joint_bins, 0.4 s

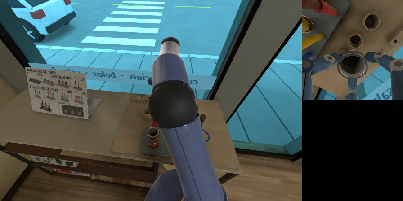R joints -55 31 -55 82 26 80 -9, 523 150 237, 1 0 -100, 99 13 1, 51, tips 0 -34 146, 30 16 146, -29 17 146. Torso joints 572. Base. Camera 21 161 698, 69 9 -72, 12 -99 0

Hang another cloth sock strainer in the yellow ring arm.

70 64 101 167 79 128 156 66 128 128 128 129 129 128 127 128 128 127 128 128 128
